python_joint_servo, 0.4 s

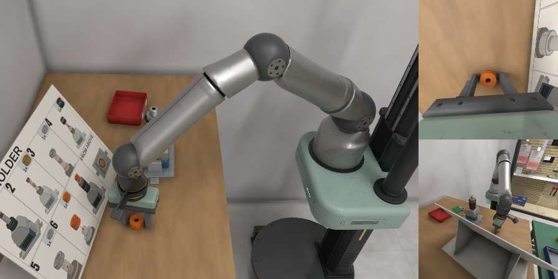R joints -18 49 4 80 -3 52 124, 618 213 14, 0 0 -100, 98 -20 0, 51. Torso joints 461. Camera 528 818 868, -9 -73 -68, -100 6 7
arm.servo_j([-0.314, 0.857, 0.063, 1.388, -0.060, 0.904, 2.167])
arm.gripper.move(0.051)
torso.move(0.461)

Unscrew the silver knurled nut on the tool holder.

arm.servo_j([-0.305, 0.768, 0.040, 1.410, -0.032, 0.969, 2.208])
arm.gripper.move(0.062)
